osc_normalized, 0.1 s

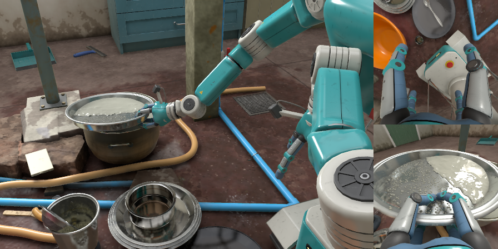R 524 -667 245, 78 -53 -35, -57 -34 -75, 4, tips 0 -7 121, 9 0 121, 0 10 121, -9 0 122. L 285 -54 441, 0 0 -100, 0 -100 0, 126, tips 0 73 123, 73 0 123, 0 -73 123, -73 0 123. Camera 692 385 895, -26 -80 -54, -95 32 -1

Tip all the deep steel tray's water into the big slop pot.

[0.000, 0.000, 0.000, 0.000, 0.000, 0.000, 1.00, 0.000, 0.000, 0.000, 0.000, 0.000, 0.000, 0.000, 0.000, 0.000, 0.000, 0.000, 0.000, 0.000, 0.000, 0.000, 0.000, 0.000, 0.000, -1.00, 0.000, 0.000, 0.000, 0.000, 0.000, 0.000, 0.000, 0.000, 0.000, 0.000, 0.000, 0.000]
